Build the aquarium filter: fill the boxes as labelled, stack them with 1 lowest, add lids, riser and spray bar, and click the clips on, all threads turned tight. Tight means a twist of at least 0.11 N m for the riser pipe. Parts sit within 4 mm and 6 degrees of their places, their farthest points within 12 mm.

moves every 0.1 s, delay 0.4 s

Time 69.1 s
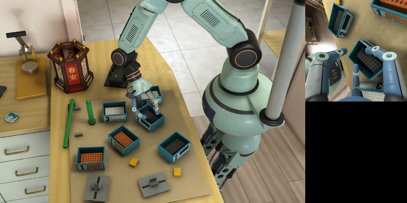C545 R502741479544578455449563559053t500466646i531517647m470517647e520619506

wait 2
R500497500
R500494499
R497490496502500502500
R493487492504499505500
R487489485507499508500
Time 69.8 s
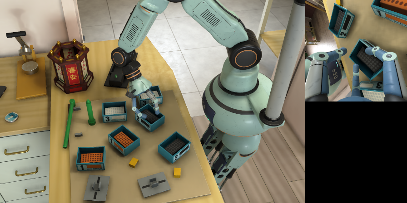C545 R502740479544578455449563559053t500466646i530518647m470517647e520618506

R483492479509499510500t500493500i505503500m495503500
R481496477510499510500t500482500i516509500m485509500
R480498477510499511500t500480500i518510500m482511500
R481501478510499511500
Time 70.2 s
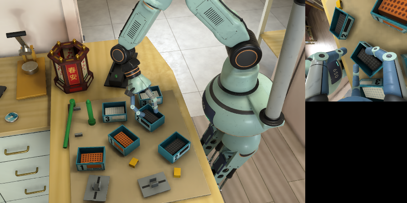C545 R500736476540582459445557561053t500466646i530518647m470517647e524615504

R482502478510500511500t500493500
R483503479510500510500
R483503479509499510500
R483504479509499510500
